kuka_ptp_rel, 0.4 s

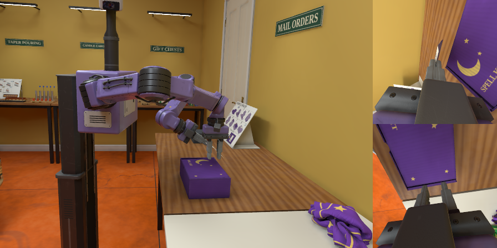R joints 106 39 67 101 -54 -90 -17, 504 -150 968, 0 0 -100, 98 20 0, 29. L joints 96 12 65 119 -102 -126 80, 471 17 979, 85 18 -50, -49 -10 -86, 0. Torso joints 788. Base. Camera 440 -1245 1306, -5 98 -19, 100 5 4

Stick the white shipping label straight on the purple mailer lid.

R: PTP_REL {A1 0.12, A2 -0.19, A3 0.04, A4 -0.12, A5 0.23, A6 -0.18, A7 0.11}
L: PTP_REL {A1 -1.38, A2 -13.24, A3 2.97, A4 -10.25, A5 7.75, A6 -4.83, A7 3.64}
L: GRIP(0.0)
SET_torso({t1 -1.2})
